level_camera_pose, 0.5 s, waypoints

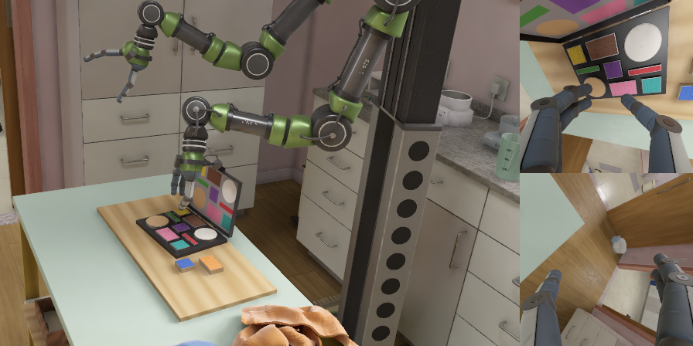R -413 531 1766, -76 64 -14, -65 -75 11, 126, tips 0 -75 146, 12 74 147, -12 74 147. L -146 745 1450, -22 96 17, 29 23 -93, 41, tips 0 30 146, 12 -28 147, -12 -28 147. Camera 871, 4 41 91, 100 -9 0
R397633692424564486435425511126t500500500i500500500m500500500 L464686612478596517529523407041t500500500i500500500m500500500

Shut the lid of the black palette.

L491660630454587517520529406041
